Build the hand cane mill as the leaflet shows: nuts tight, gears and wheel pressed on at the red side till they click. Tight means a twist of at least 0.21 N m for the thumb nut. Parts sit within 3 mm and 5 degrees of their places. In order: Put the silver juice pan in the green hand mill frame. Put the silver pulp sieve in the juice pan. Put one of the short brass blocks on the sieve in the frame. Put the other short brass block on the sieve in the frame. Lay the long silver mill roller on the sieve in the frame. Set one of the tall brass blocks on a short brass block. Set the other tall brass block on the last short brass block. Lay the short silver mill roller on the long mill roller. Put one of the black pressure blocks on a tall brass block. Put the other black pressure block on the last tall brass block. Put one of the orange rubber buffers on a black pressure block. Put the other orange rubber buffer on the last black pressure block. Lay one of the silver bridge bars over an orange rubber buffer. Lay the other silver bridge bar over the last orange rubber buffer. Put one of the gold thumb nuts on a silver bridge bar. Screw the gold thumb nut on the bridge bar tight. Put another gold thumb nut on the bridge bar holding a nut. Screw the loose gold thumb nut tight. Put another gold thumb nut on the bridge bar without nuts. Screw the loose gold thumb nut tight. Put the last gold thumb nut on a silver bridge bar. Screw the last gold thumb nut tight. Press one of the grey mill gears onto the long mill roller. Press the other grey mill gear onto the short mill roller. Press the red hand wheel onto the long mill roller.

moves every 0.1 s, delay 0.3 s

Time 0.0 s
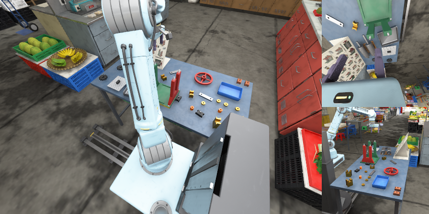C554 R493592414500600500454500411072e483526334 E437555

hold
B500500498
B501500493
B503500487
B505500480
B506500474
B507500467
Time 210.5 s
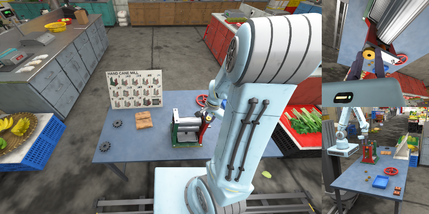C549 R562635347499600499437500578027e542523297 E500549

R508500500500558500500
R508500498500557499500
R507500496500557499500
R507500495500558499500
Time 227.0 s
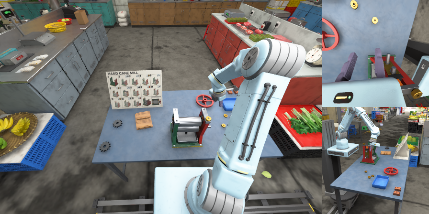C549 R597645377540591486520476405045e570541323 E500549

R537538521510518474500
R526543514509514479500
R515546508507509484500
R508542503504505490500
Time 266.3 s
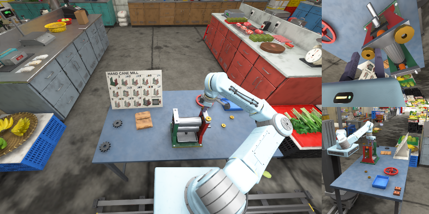C549 R563636360500600500463500407034e627618322 E500549

hold
R500500499500503500500
R498500500500516500500e502483496
R497500501500532500500
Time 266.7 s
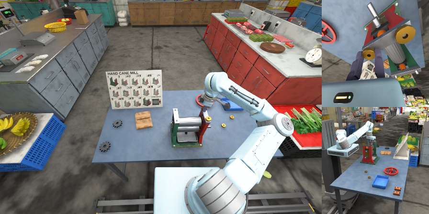C549 R563635360500600500463500407027e628617322 E500549

R496500503500546500500
R496500504500554500500e500468494
R497500505500558499500e499467494
R498500506500558499500e497465494
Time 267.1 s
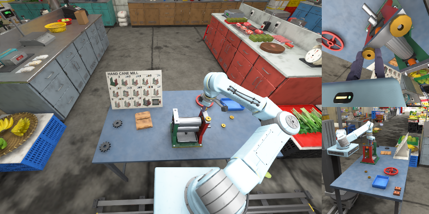C549 R562636361499600500436500423027e628612321 E500549

R499500506500558500500e496463492
R501500506500557500500e495463491
R502500505500557500500e493464491
R504500505500557500500e492464490
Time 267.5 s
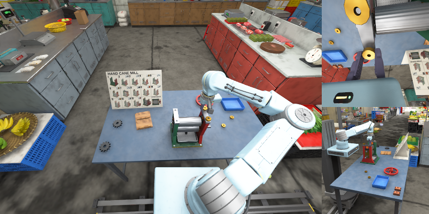C549 R561636363500600500400500497027e628598318 E500549

R505500504500558500500e490464490
R506500503500558500500e489464489
R507500501500558500500e487464488
R507500500500558500500e486464487
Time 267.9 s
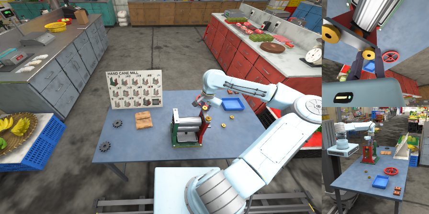C549 R562636366500600500432500573027e625583314 E500549

R507500499500558500500e484465488
R507500497500558500500e482465488
R507500496500557500500e480466488
R506500494500557499500e477467488
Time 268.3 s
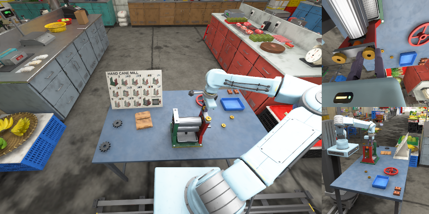C549 R565636367500600500510500599027e620568309 E500549

R505500493500557499500e474468489
R504500492500557499500e472468489
R503500492500557499500e469469491
R502500491500558499500e467471492
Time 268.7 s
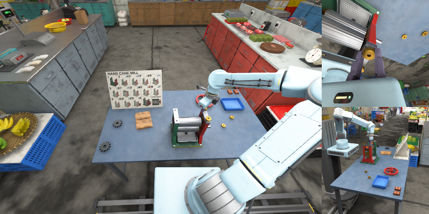C549 R567636365500600500582500558027e612553305 E500549

R500500491500557499500e467474493
R499500491500558499500e466477495
R497500492500557499500e466480497
R496500493500556499500e467483498
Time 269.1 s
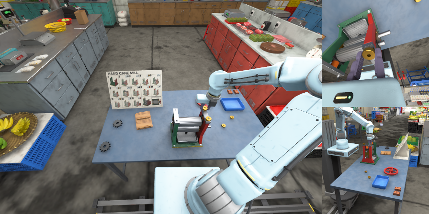C549 R568636363499600500597501477027e599541301 E500549

R496500494500553499500
R496499495500549499500e477490500
R496499496500548499500e487495500
R496499497500547500500e494498500
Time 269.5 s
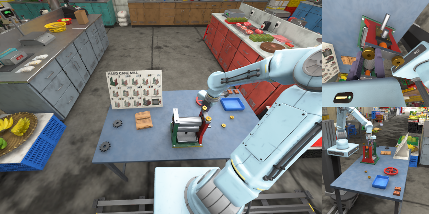C549 R566636361500600501548501412027e585533300 E500549

R495499498500548500500e496499501
R496499499500544499500e497499502
R497499499500537499500e498500501
R499499498500521500500
